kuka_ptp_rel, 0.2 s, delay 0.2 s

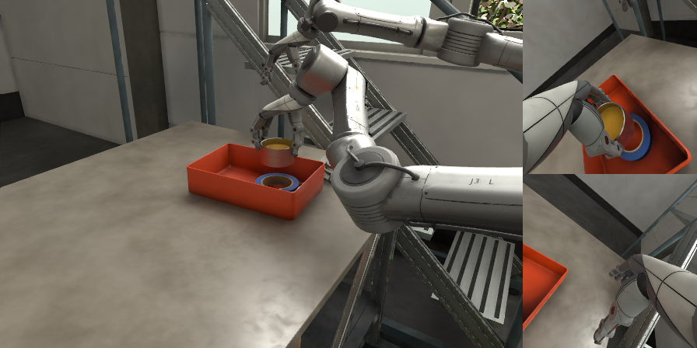R joints 90 43 -68 57 72 -69 35, 883 -250 240, 0 0 -100, 100 0 0, 104, tips 9 -10 133, 25 112 135, 7 113 135, -11 113 131. L joints 74 9 -46 71 29 -91 58, 779 -68 125, 0 0 -100, -100 0 0, 76, tips 11 -7 134, 25 -97 135, 7 -100 136, -11 -96 131. Torso joints 526. Camera 310 720 470, 50 -76 -42, -83 -55 0

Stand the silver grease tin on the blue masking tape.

R: PTP_REL {A1 -0.09, A2 0.08, A3 -0.01, A4 0.21, A5 -0.07, A6 0.04, A7 0.13}
L: PTP_REL {A1 -1.38, A2 0.08, A3 -1.88, A4 -0.36, A5 -0.40, A6 2.07, A7 1.09}
L: GRIP(61.3)
SET_torso({t1 0.9})
